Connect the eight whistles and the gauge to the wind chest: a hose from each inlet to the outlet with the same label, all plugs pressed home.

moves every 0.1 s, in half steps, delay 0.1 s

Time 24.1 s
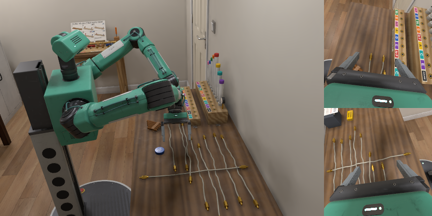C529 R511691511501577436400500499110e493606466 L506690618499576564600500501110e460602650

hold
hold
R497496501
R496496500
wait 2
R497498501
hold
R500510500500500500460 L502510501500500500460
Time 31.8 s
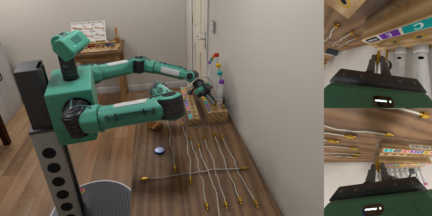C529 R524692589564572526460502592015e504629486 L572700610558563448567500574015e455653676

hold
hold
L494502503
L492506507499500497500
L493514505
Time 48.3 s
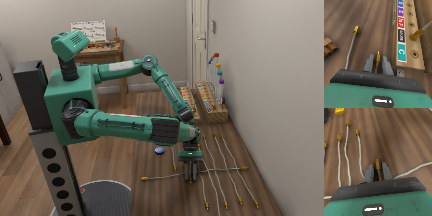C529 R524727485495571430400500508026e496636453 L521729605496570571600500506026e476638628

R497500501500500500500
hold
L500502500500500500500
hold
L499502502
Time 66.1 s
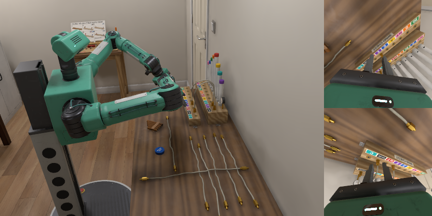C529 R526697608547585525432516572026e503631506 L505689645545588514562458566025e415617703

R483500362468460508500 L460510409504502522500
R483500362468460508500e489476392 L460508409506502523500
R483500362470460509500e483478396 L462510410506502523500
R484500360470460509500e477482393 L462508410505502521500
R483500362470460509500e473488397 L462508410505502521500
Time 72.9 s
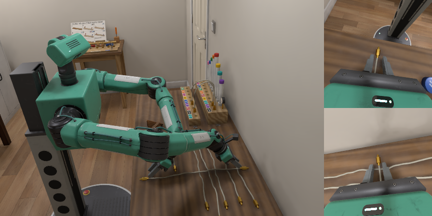C529 R583720499566575504507500400026e486639437 L475721491435576495493500600025e487652579

R531524501500504491500 L466526500499500511500e495554502
R521522500499504493500 L475524500499500506500
R508518502 L486522501500500504500
R502516501 L493520501
R500510500 L497512501500500500500
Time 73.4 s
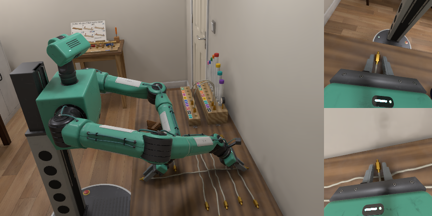C529 R589726499571571503504500400026e488645440 L469728491430571495493500600025e486661580

R497504501500500500474 L499502502498500499474
hold
hold
hold
hold
L497502501501500498500
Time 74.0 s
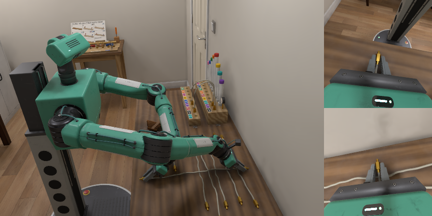C529 R589727498571571502504500400015e489646441 L469729491429570495493500600015e485662580

hold
hold
R494494503500500509500 L499490502499500488500
R487484502500500518500 L501476503501500476500
R481470501498500529500 L503456504502500462500
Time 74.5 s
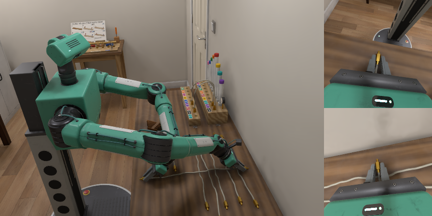C529 R589726498568573502504500400015e489645441 L469728491433574495493500600015e486661580

R473456499498500538500 L503444504503500452500
R466448500499498545500 L502434505504500446500e500374500
R461444502499498549500 L502430510505500444500e489364494
R461444502498502551500 L505434530504502446500
R464444508499506549500 L509440557503504452500
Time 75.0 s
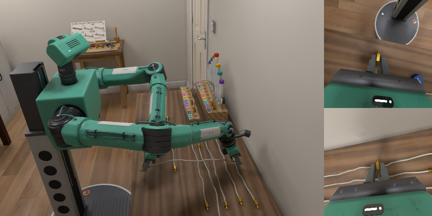C529 R581715498537593502504500400015e489637443 L470713492472596498493500600015e486633581

R465448520503516545500e516488551 L514450593501504464500
R464454533505530537500 L515462621500506475500
R469464542506540528500 L515472635500508482500e489442614
R473474547506546519500 L515476635501508485500e484452616
R477478547506548514500 L518476632501506485500e478460619
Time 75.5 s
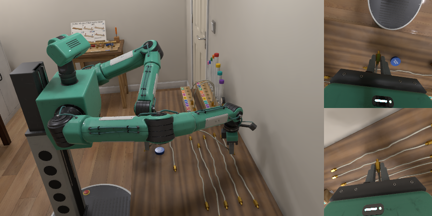C529 R573704505505600502480503402015e492633453 L474703519499600499498501600015e483609600

R479476548506548514500 L521476631501506485500e472468625
R481478549505548516500 L523476632500508487500e462474627
R483476550506548514500 L525476633502508488500
R482478551507548513500 L527478632501508485500
R478478554507548513500 L528478630501508485500e436496634
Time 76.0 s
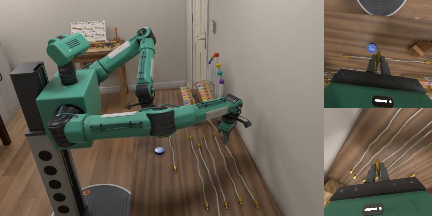C529 R568699517494600508440503420015e494632462 L480697553512599498505501600015e474600633

R474480558510548512500 L530478631499508484500e423502633
R470482561511548508500 L531480630499508484500e414514629
R465484563514548507500 L533482630500508482500e404528630
R461482565514548507500 L536480628500508482500e397546626
R457482568515548506500 L537480626498508483500e392576624
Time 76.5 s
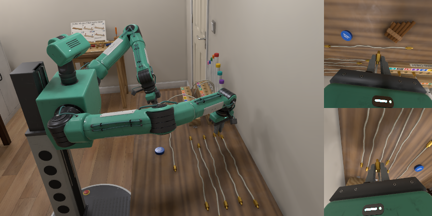C529 R561695533492597521412503453015e494630463 L488692586527596495513501599015e452602668

R456484570516550504500 L538482629498508483500e384584613
R455486569516550504500 L537484631499508481500e380596597
R455486569516548504500 L536482628499508481500e382596578
R453488568514548503500 L537484626499508481500e389586556
R454488570514548503500e493464512 L539484627497508480500e391572539
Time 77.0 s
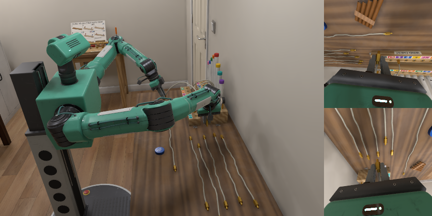C529 R550691552502593536400504496015e492625460 L497687620541591490521501598015e421624696

R453488575515548501500e493456526 L538484624497508480500
R452490578514550499500 L541484624497510480500
R450492582514550496500 L541488624495510479500
R452494586513548493500e477422585 L542488622495510479500
R452494590512550490500 L544488623493510478500
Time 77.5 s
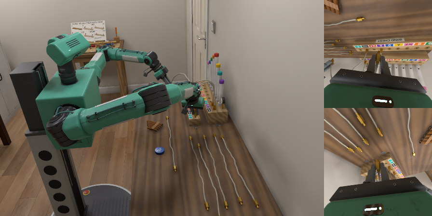C529 R538689573521588543408503539015e489611468 L508685653554582482529501596015e396641703

R451496592512550490500 L547488620493512478500
R452496590512550490500 L564494602494516481500
R454498587512548490500e433446652 L585502574495520484500
R460496585512548490500e457490620 L605510528499524488500
R464498585512548490500e487532588 L618518486501526494500
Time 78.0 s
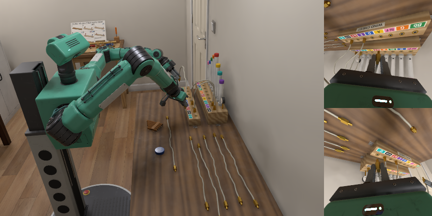C529 R526689597547580538432505574015e475589504 L525685679563571469543502590015e395642703

R479506573512548490500e508558570 L625522456501528498500
R500520552512542490500e522574552 L624524446500528500500
R528536511510528494500e546586506 L616526435501526498500
R553548474e567598459 L604526419501522498500
R563546463e568602443 L581522394500516500500
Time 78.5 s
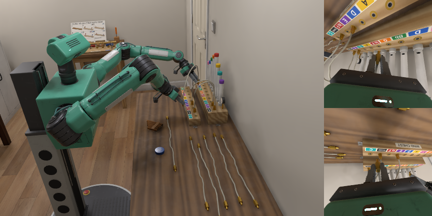C529 R527694610563573526461501592015e477602518 L556692670555570455563500578015e430635694

R558540476e552596457 L557518372
R547534498501500498500e533588484 L532518375500504500500
R540530510e522580498 L521518387
R535528514e512568511 L516522414
R530524511 L510526442
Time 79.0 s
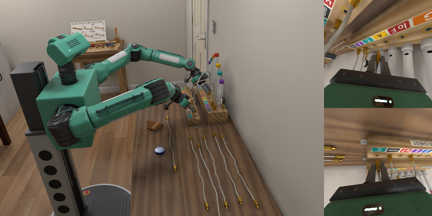C529 R541705607563573526461501592015e489625509 L569697641553570451567501574015e449635683

R517512507 L503520472
hold
R499496497
hold
R499498497
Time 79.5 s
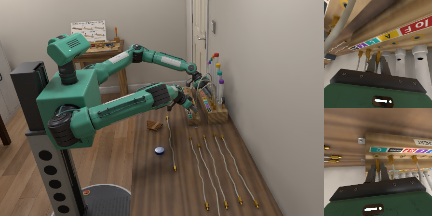C529 R544707609563573526461501592015e489630511 L570701636552570451568501574015e453636680

hold
L497496496
R497498496 L498496495
L498496495
hold
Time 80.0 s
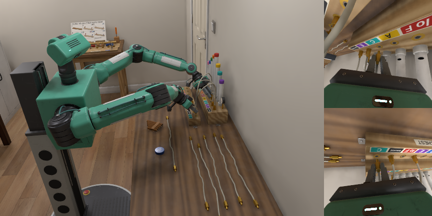C529 R544707609563573526461501592015e490630511 L570701635552570451568501574015e453636680

hold
R496502498 L495500502501500498500
R498508499501500498500e504526500 L492502502499500497500
R498510499e506534497 L492506502
R498508499e505532498 L495508497
R496506498 L497510496
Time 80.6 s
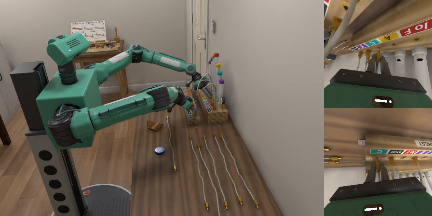C529 R544709609564573526461501592015e490634510 L569702636553569451568500574015e452636681

R496504498 L497508496
R497508496 L498506499
R498512499499500502500 L498504499
R499510497 L499508497502500501500
L499512497
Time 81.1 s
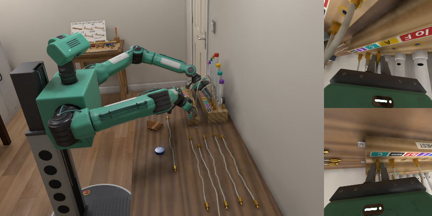C529 R544711609564572526461501592015e491636509 L569704636553569451568500574015e452638681

hold
L498508499
hold
hold
R496520498498500504500 L498516499503500504500
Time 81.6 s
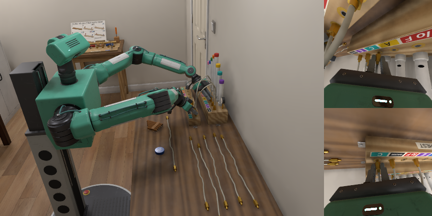C529 R544711609564572526461501592015e491637510 L569706636553569451568500574015e453639681

R496530498497500505500 L496526498504500505500
R496534498 L496532500
R496536498496500507500 L497538501504500505500
R496536498 L497538501
hold
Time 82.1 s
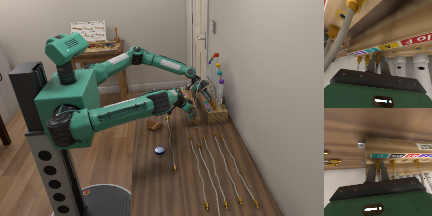C529 R544712609564572526461501592015e491638510 L569707636554569452567499574015e454640680

R499532497
hold
hold
R499524497 L496530500503500506500
R499516497499500502500
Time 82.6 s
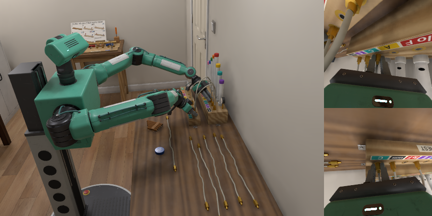C529 R544714609563573526461501592015e491639510 L569707636554569452567499574015e454640680

R501506498501500498500
R501500498
R501498498500500500510e498490504
R501496498500500500509e499494506
hold
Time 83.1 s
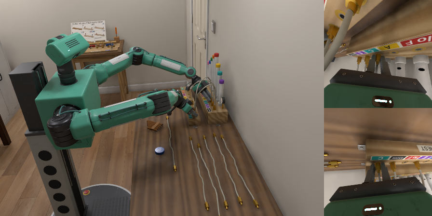C529 R544713608564572526461501592025e491638510 L569707636554569452567500574015e453640680

hold
R500496500
R502484501
R504470502
R506470501
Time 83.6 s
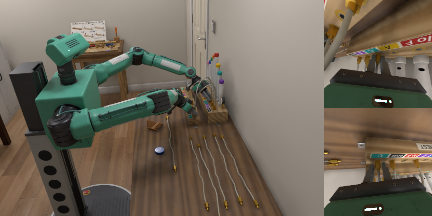C529 R545711609564572526461501592024e491637510 L569707636554569452567500574015e453640680

R508480502
R506492501
R502496501500500500483
hold
R500500500
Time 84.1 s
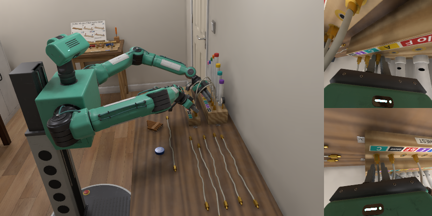C529 R546707609564572526461501592008e491635510 L569707636554569452567500574015e453640680

hold
R500502500
R500506500
R500512500499500502500
R500520500
R500530500498500504500
R498536499499500506500e499518511
R496538498
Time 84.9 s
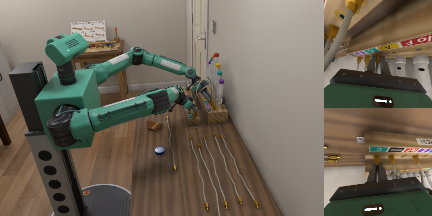C529 R546709609564572526462501592008e490637510 L569707636554569452567499574015e453640680

R496540498497500505500
R496546498496500507500
hold
hold
R496528498498500504500 L496518498501502503500
